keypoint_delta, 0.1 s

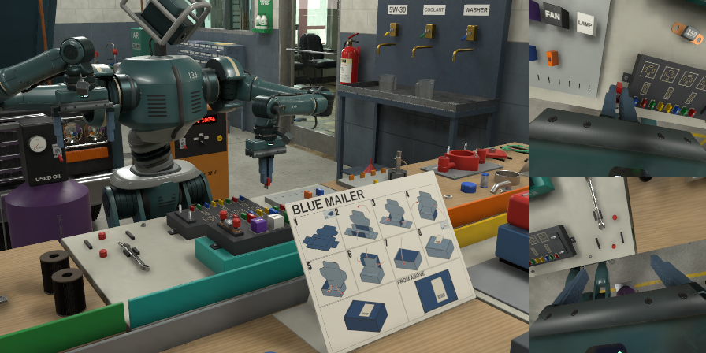R -431 306 1320, 0 100 -1, -84 0 -54, 110. L 3 478 1552, 1 100 0, -84 0 -54, 8. Base. Camera 1431, 0 29 96, 100 0 0

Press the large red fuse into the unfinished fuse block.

R500500500 L453501473506500504493500495 B500500500
